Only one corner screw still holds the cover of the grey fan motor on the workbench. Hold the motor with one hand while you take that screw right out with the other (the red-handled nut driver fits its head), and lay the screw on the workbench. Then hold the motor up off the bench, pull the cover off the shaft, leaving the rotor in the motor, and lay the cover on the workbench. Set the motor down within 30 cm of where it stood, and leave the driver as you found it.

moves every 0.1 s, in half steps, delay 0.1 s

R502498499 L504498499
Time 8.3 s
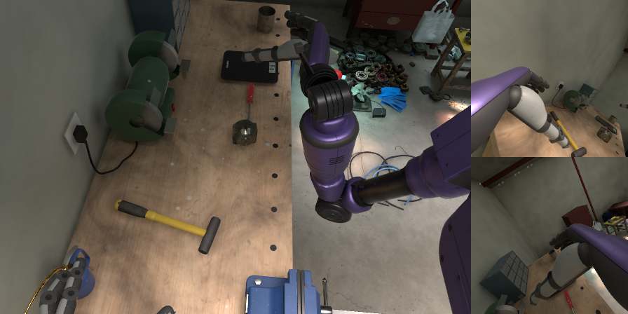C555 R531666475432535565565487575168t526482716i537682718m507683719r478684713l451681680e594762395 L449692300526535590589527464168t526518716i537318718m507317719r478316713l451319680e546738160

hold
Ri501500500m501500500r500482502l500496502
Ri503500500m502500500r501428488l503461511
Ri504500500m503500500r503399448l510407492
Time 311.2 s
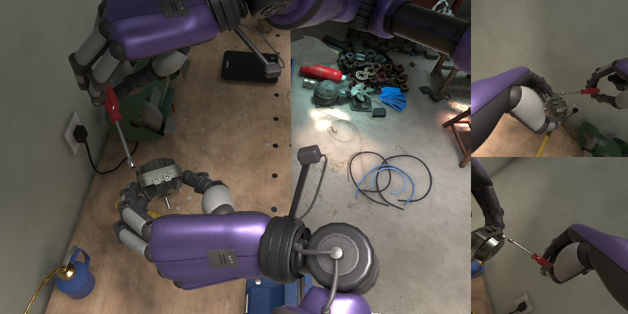C555 R445621372441581505429451450016t528558717i541599719m512600719r482575598l461574588e587631467 L472644333451547573586513549070t524468718i542370719m510374719r482425598l461427589e519641183

R502478485524514473500 L497518505475484554500
R505480486524516473500 L494514502475482554500
R505480488524520473500 L492516500475482554500e515540540
R506482490522522474500 L490512501477482554500e530578527
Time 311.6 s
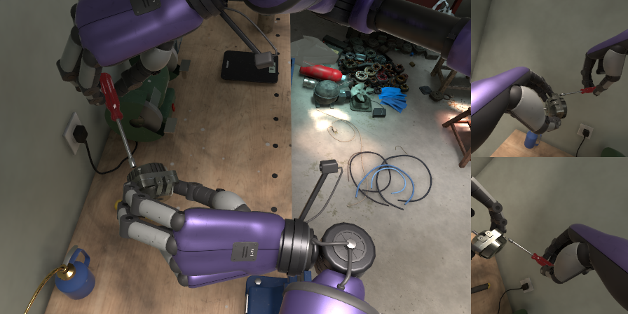C555 R446619372461589525415476454016t528558717i541600719m512600719r482575598l461574588e567619455 L468646332425533558565556552070t524468718i542370719m510374719r482425598l461427589e519642194

R508484490520522474500t506546482 L489514499478484551500e538592517
R508488492517520479500 L493510498483488546500e537584507
R507492496512516484500 L498508499488492534500e532568498
R506494498507510494500 L499502498496496518500e520540497
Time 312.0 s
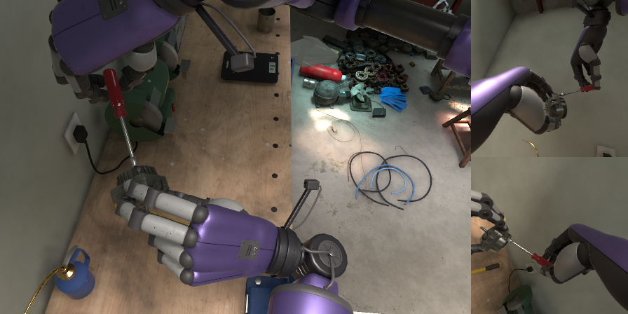C555 R448617371481590540406496465016t527558717i541599719m512600719r482575598l461574588e554608442 L465648331412514545536581547070t524468718i542370719m510374719r482425598l461427589e526658197

hold
hold
Lt508450487i497527494
R504498499500498500500 L504498499
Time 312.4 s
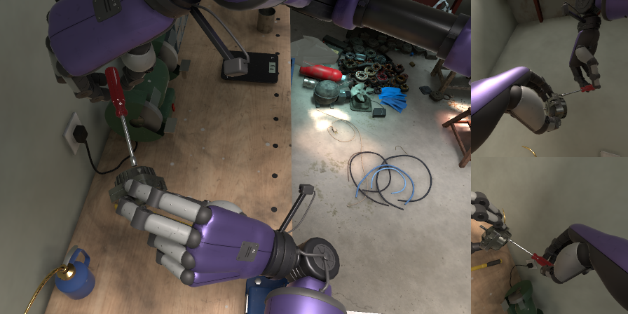C555 R448617372482589541406496467016t527558717i541599719m512600719r482575598l461574588e554608442 L465648331412512545535581547070t524468718i542370719m510374719r482425598l461427589e527660197

R504498499
L504498499
L502498499
hold
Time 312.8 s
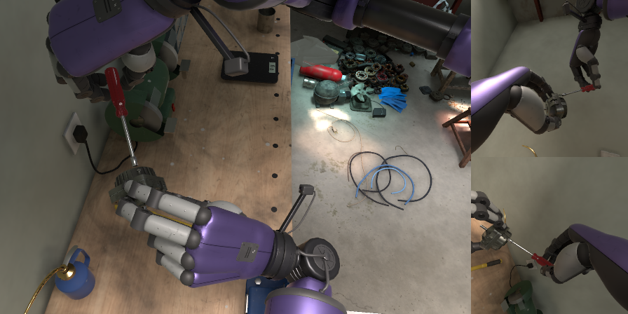C555 R448617372482589541406497466016t527558717i541599719m512600719r482575598l461574588e554608442 L465648331412512545535581547070t525468718i542370719m511374719r482425598l461427589e527660196

hold
hold
R500490515497496503500
R496486532493492506500 L506496500499500502500
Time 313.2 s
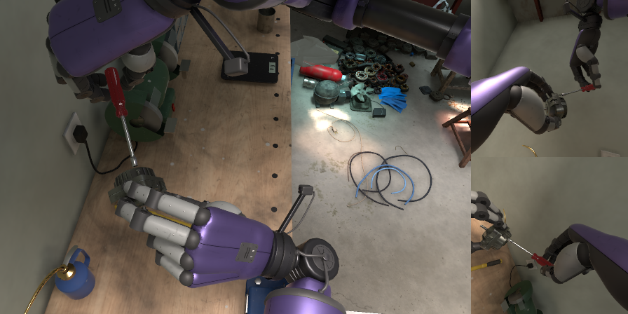C555 R448617372482589541406496466016t527558717i541599719m512600719r482575598l461574588e554608442 L465648331412512545535581547070t525468718i542370719m511374719r482425598l461427589e527660196

R503490551490492509500 L504496501
R516502562488496509500
R534522567487500507500
R551536569487504506500
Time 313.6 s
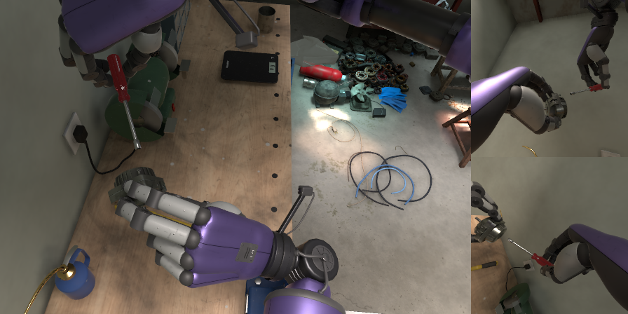C555 R449617382475590534408489462016t527558717i541599719m512600719r482575598l461574588e562612451 L465648331412512545535582547070t525468718i542370719m511374719r482425598l461427589e527660196

R564546570487506506500
R569552573485506504500e598538567
R571554574484506502500e606528565
R571554574486508502500e608520558
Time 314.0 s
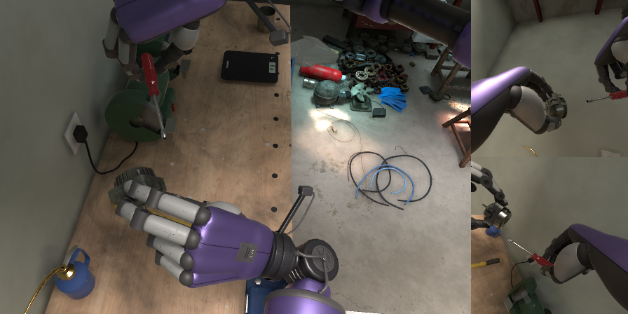C555 R463629398470592524408479467016t527558717i541599719m512600719r482575598l461574588e592621472 L465648331412512545535581547070t525468718i542370719m511374719r482425598l461427589e527660196

R570552570486508502500
R565550568485508500500
R563548566487506499500
R560546563487506499500
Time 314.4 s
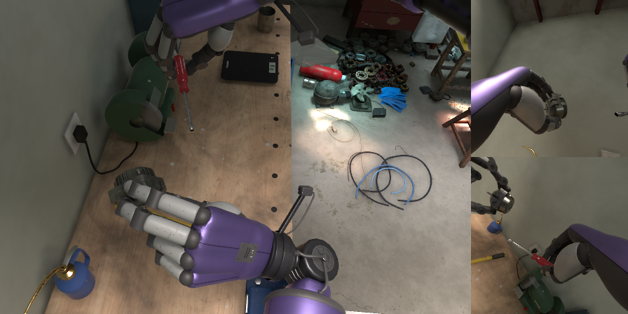C555 R477640411468593517408473473016t527558717i541599719m512600719r482575598l461574588e622618484 L465648331412512545535581547070t525468718i542370719m511374719r482425598l461427589e527660196

R557544559488506501500
R555540558488506501500
R556540556490506501500
R555542560490508501500
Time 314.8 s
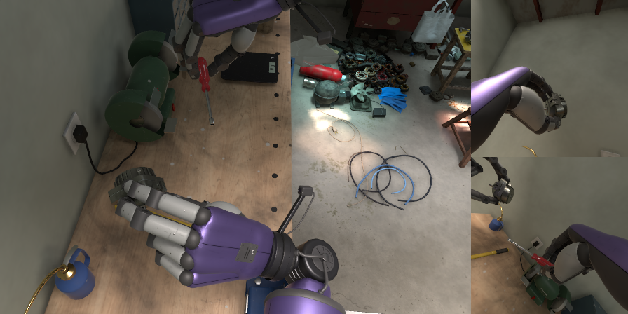C555 R488650422466593510408468479016t527558717i541599719m512600719r482575598l461574588e650602489 L465648331412511545534582547070t525468718i542370719m511374719r482425598l461427589e527660196

R555548566490508501500
R552554571490508501500e552456494
R545562575493508498500e530480496
R535568578494508493500e506502500
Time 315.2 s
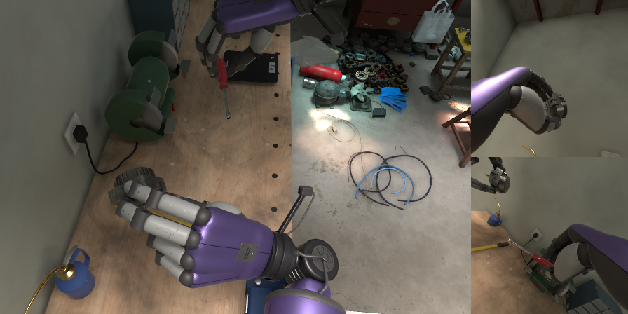C555 R498661436464593504407465486016t527558717i541599719m512600719r482575598l461574588e670584486 L465648331412511545534582547070t525468718i542370719m511374719r482425598l461427589e527660196

R529572579497508490500t505545482i496476490m498482492
R525572578499508490500
R527572578500508492500
R528572575500508492500
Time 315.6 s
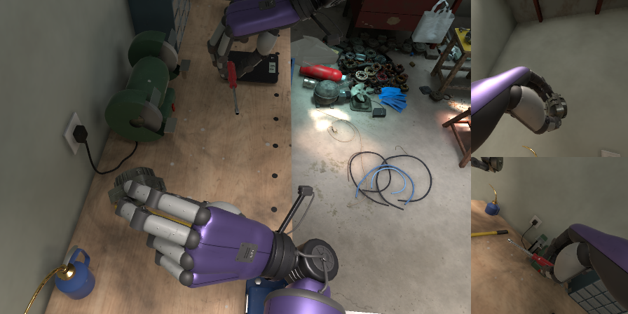C555 R504677452470595503405470491016t527558717i542599719m511600719r482575598l461574588e673580485 L465648331412512545535581547070t525468718i542370719m511374719r482425598l461427589e527660196

R529572577500508492500
R529572577500510492500
R527572578500510494500
R528572575500508494500
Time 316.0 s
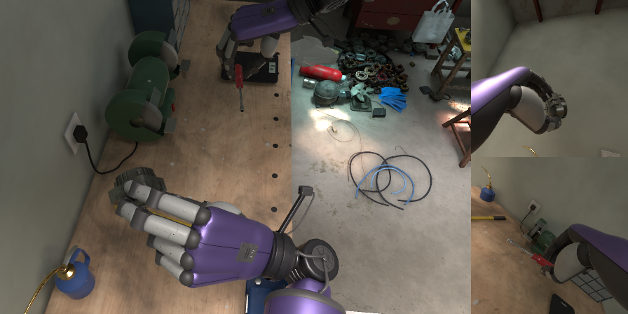C555 R509694469475597502403475497016t527558717i542599719m511600719r482575598l461574588e673579485 L465648331412512545535581547070t525468718i542370719m511374719r482425598l461427589e527660196

R528572575500508494500
R528572575500508494500e462546512
R526570574500508494500e466550513
R524570566500508494500e460548513
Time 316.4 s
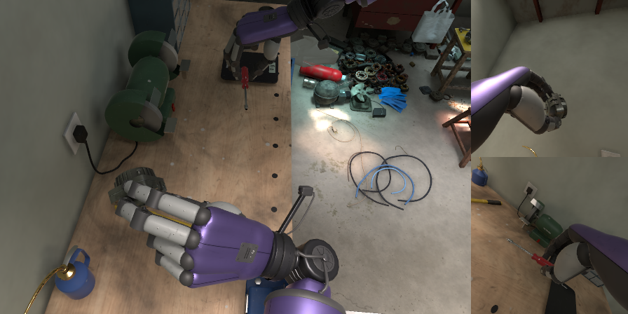C555 R515709485480598502402480502016t527558717i542599719m511600719r482575598l461574588e669581486 L465648331412512545535581546070t525468718i542370719m511374719r482425598l461427589e527660196

R523568554500508494500e456548512
R521566542502506493500e466556511
R516560531503506495500
R511554520501504496500
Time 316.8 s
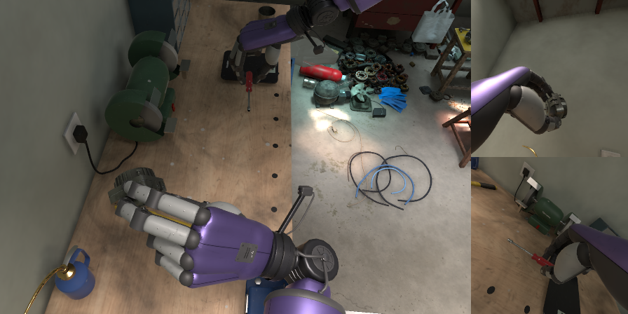C555 R519724495484599501401484506016t527558717i542599719m511600719r482575598l461574588e665586487 L465648331412512545535581547070t525468718i542370719m511374719r482425598l461427589e527660196

R510550514
R508544506 L504496499
R504536501502502499500
R504526499
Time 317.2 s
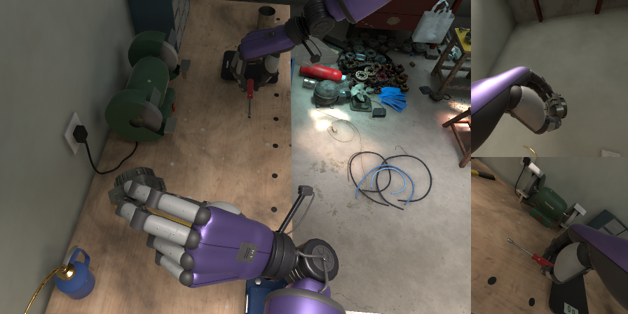C555 R520734497486599501401486507016t527558717i542599719m511600719r482575598l461574588e662590488 L465648331412512545535581547070t525468718i542370719m511374719r482425598l461427589e527660196

hold
R501500498
hold
hold
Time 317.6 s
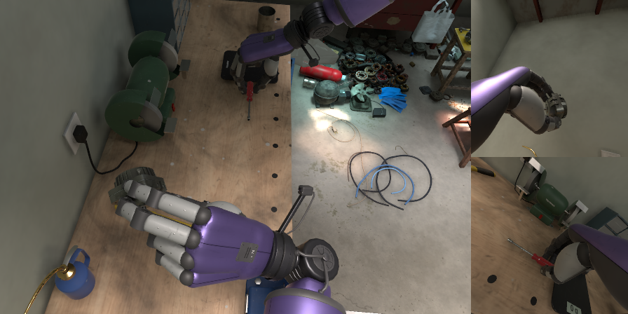C555 R520737497486599501401486508016t527558717i542599719m511600719r482575598l461574588e661593488 L465648331412512545534581547070t525468718i542370719m511374719r482425598l461427589e527660196

hold
hold
R502498493
hold
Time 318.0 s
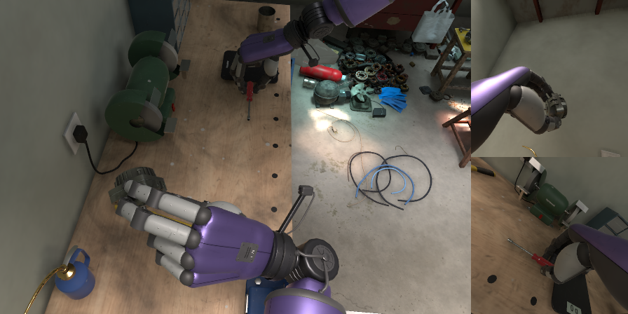C555 R520737497486599501401486508016t527558717i542599719m511600719r482575598l461574588e661594488 L465648331412512545534581547070t525468718i542370719m511374719r482425598l461427589e527660196

R503498495
hold
hold
hold
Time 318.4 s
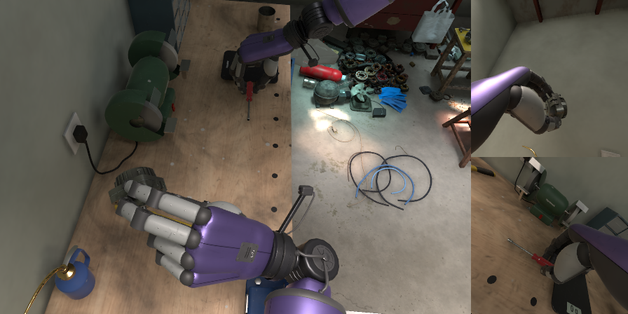C555 R520737497486599501401486508016t527558717i542599719m511600719r482575598l461574588e661594488 L465648331412512545534581547070t525468718i542370719m511374719r482425598l461427589e527660196

R505502497
R507506496
R507508496
R508508498
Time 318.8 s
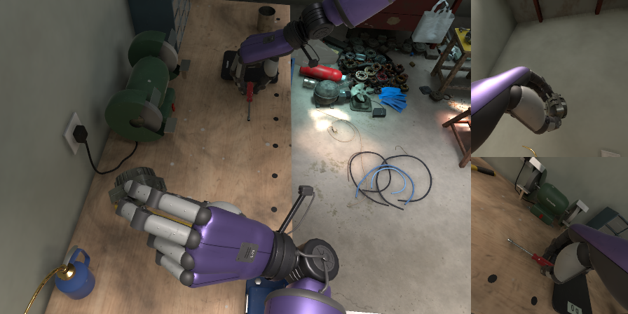C555 R520738497486599501401486508016t527558717i542599719m511600719r482575598l461574588e661594488 L465648331412512545534581547070t525468718i542370719m511374719r482425598l461427589e527660196

R505498495 L503496497
R505498495
hold
hold
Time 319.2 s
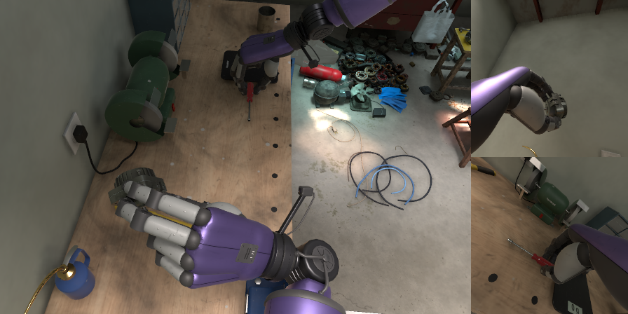C555 R520738497486599501401486508016t527558717i542599719m511600719r482575598l461574588e661594488 L465648331412512545535581547070t525468718i542370719m511374719r482425598l461427589e527660196

hold
hold
hold
R505500497
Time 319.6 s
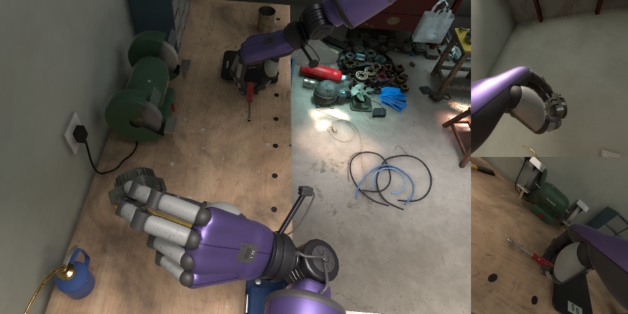C555 R520738497486599501401486508016t527558717i542599719m511600719r482575598l461574588e661594488 L465648331412512545534581547070t525468718i542370719m511374719r482425598l461427589e527660196

R505504497
R505506497
R505508497
R503500495 L502496499
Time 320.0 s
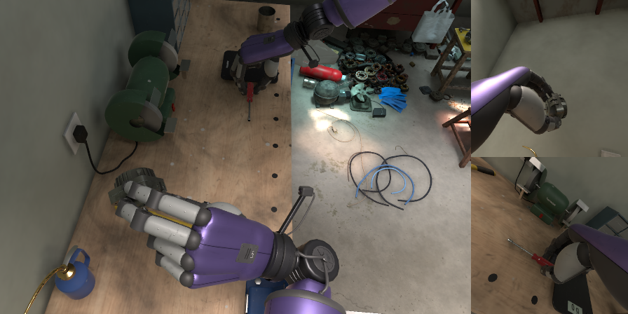C555 R521738497486599501401486508016t527558717i542599719m511601719r482575598l461574588e661594488 L465648331412512545534581547070t525468718i542370719m511374719r482425598l461427589e527660196

R505500497 Lt508449487
L504496499
hold
hold
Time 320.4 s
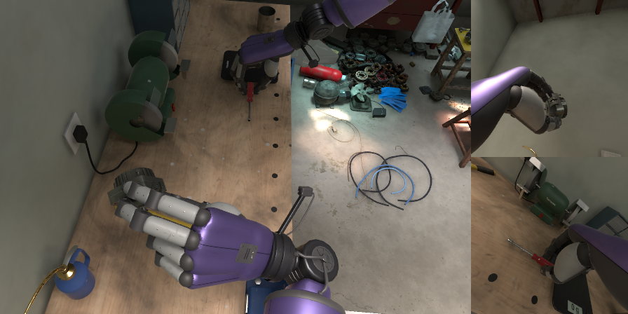C555 R521738497486599501401486508016t527558717i542599719m511601719r482575598l461574588e661594488 L465648330412512545534581547070t526468718i542370719m511374719r482425598l461427589e527660196

hold
Rt505542484m499482492
Rt502521494i498489496m499491497
Rt500499500i500501500m499500500l500500501
Rt500499500i500502500m500501500l500500501
Rt500498500i500502500m500503500l501500500
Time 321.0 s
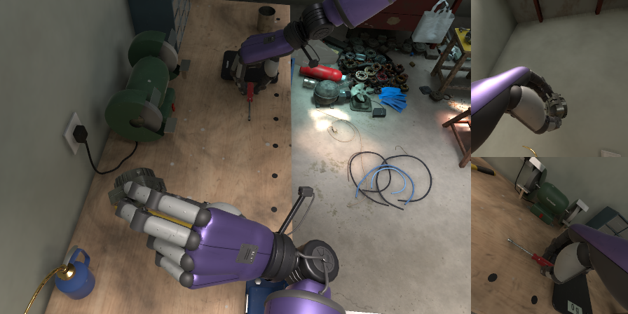C555 R521738497486599501401486508019t527557718i542601720m510602720r482575598l461574589e661594488 L465648330412512545534581547070t526468718i542370719m511374719r482425598l461427589e527660196

Rt500496500i500503500m500503500l501500500
Rt500492500i500510499m500509499r500497504l501498503
Rt500487500i499514499m500512499r500495506l501498504
Rt499487501i499509500m501509500r500497512l502497509
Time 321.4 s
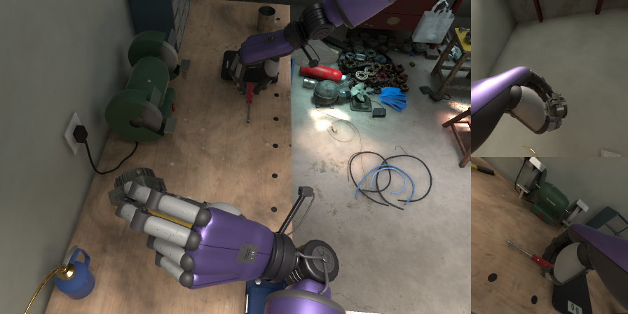C555 R521738497486599501401486508026t527555717i542606719m510607720r482574599l461573590e661594488 L465648331412512545534581547070t526468718i542370719m511374719r482425598l461427589e527660196

Rt499490501r501499509l500498505
Rt499493501r501500507l501496506
R505496497r500500504l501498505
R505482497m500499500r499500504l502499504
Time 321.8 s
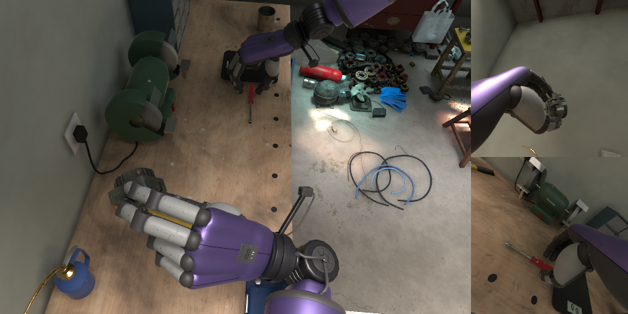C555 R521737497486599501401486508044t526546717i541615719m511616720r483571612l462568599e661594488 L465648330412512545534581547070t526468718i542370719m511374719r482425598l461427589e527660196

R503464495l501500503
R499444490t500505500r500499502l500501502 Lt506449487
R498432484t501507500l500501502
R495428483
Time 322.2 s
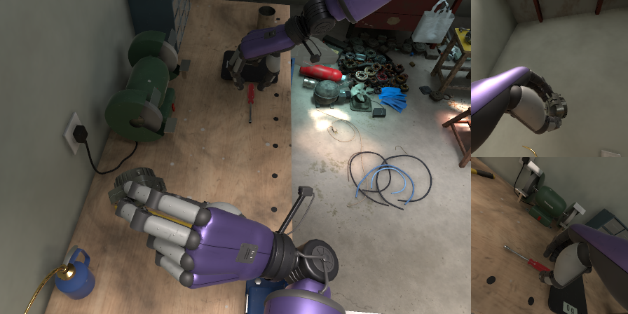C555 R520729497486599502401486508045t526544718i541615719m511615720r483570615l463568603e664587487 L465648331411511545534582547070t526468718i542370719m511374719r482425598l461427589e527660196

R496446486t500503500
R500474492
hold
hold
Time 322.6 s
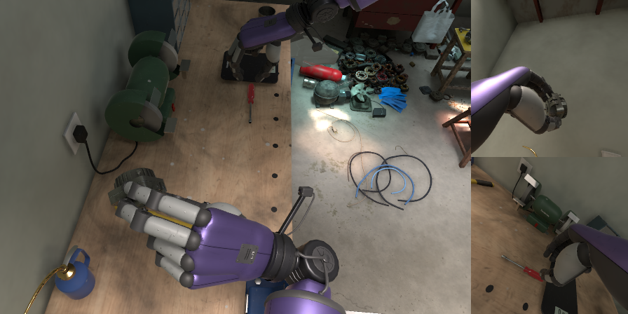C555 R520720495487599502401486508040t526549718i541615719m511615720r483570616l463568604e666583487 L465648330412511545534581547070t526468718i542370719m511374719r482425598l461427589e527660196

R501500498
R501498498501500502500
hold
Rt500491502i500511503m499493494
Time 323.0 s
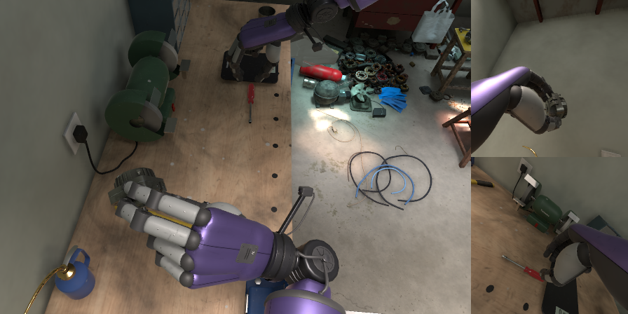C555 R519720495486599502401486508040t526549718i541615719m511615720r483570616l463568604e666583487 L465648330412512545534581547070t526468718i542370719m511374719r482425598l461427589e527660196

Rt499470504i495534505m497471472
Rt500450501i492551501m498465443
Rt500448497i492550495m501473432
Rt501464494i490530493m502496451
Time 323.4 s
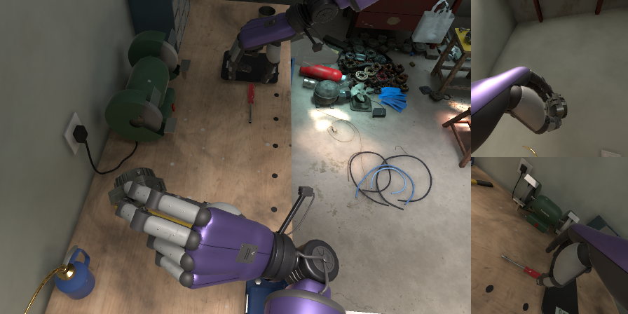C555 R519720495486599502401486508088t526507721i535662723m509579670r483570616l463568604e666584487 L465648331412512545534581547070t526468718i542370719m511374719r482425598l461427589e527660196

Rt501484496m501500475
Rm501500489
R503498497
hold
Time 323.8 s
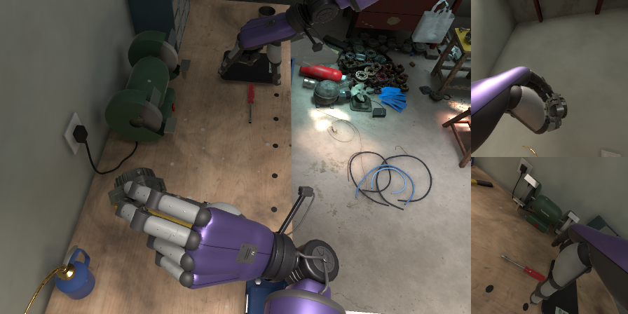C555 R519720495486599502401486508122t527482716i527682717m511577632r483570616l463568604e666584487 L465648331412512545534581547070t526468718i542370719m511374719r482425598l461427589e527660196

hold
hold
hold
hold
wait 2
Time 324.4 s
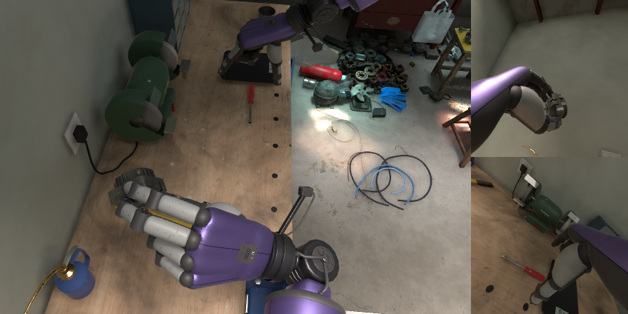C555 R519720495486599502401486508122t527481716i526682717m511576630r483570616l463568604e666583487 L465648331412512545534581547070t526468718i542370719m511374719r482425598l461427589e527660196

hold
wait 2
R493468465500496500500t500509501i500489502
R482438432502494501500t500517501i500481502 Lt505449487
R476418415504492501500t500515501i500484501
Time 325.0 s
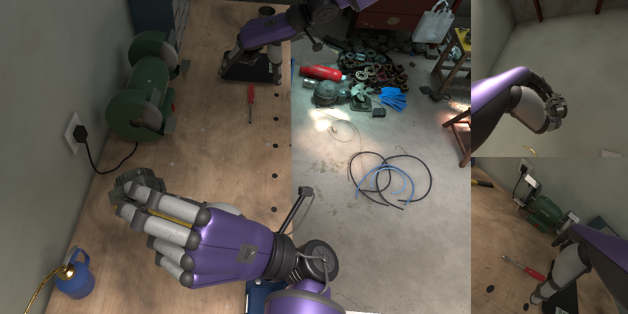C555 R518717491485599501401485506111t527488717i526674719m511576630r483570616l463568604e667582486 L465648331412512545534582546070t526468718i542370719m511374719r482425598l461427589e527660196

R478418415504492501500t500513500i500488500
R478424417501490502500t500513500i500488500
R478428417499490502500t500513500i500487500
R478428415498490501500t500513500i500487500
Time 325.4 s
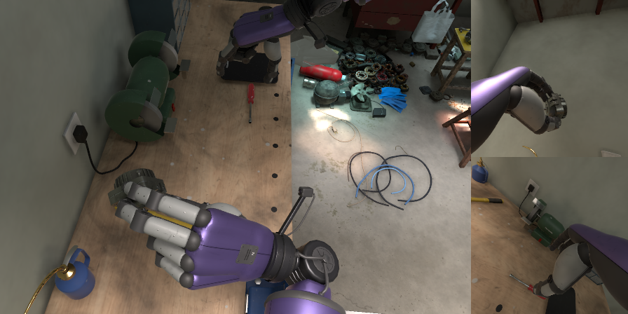C555 R512700474484599503401484500082t527507718i526654719m511576630r483570616l463568604e669579485 L465648331412511545534582547070t525468718i542370719m511374719r482425598l461427589e527660196

R477424413500490500500t500511500i500487500
R478424415501490502500t500510500i500488500
R479424419499490502500t500510500i500488500
R479426421499490502500t500510500i500488493
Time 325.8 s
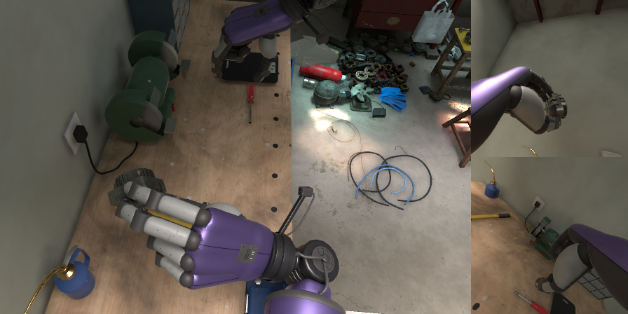C555 R507686458484599504401484495061t527520718i526639719m511576630r483570616l463568604e668581486 L465648330411511545534581547070t525468718i542370719m511374719r482425598l461427589e527660196

R479424419499490502500t500510500i501488486
R478426417499490502500t499510494i502488481
R477424419499490502500t500510488i502490487
R474428418499490502500t501508485i502490494
